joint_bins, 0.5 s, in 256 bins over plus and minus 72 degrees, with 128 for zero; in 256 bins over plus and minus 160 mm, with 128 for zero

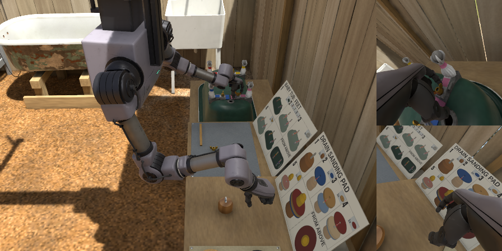R joints 9 -4 108 15 -85 -31, 500 -191 168, 0 0 -100, 84 54 0, 30, tips 15 15 124, 23 77 125, 5 43 74, -11 40 66, -27 38 59. L joints -14 45 73 8 -46 75, 341 692 58, 2 2 -100, -44 -90 -2, 32, tips 15 -15 124, 24 -81 125, 5 -43 74, -11 -40 66, -27 -38 59. Torso joints 589. Base. Camera 450 -1011 1111, -19 78 -60, 98 21 -3

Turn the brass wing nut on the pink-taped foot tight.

128 128 128 128 128 128 80 128 128 128 128 128 128 128 128 128 128 128 128 128 128 128 116 131 138 125 128 139 81 128 128 128 127 130 129 128 128 128 128 128 128 128 128 128 128 128 128 128
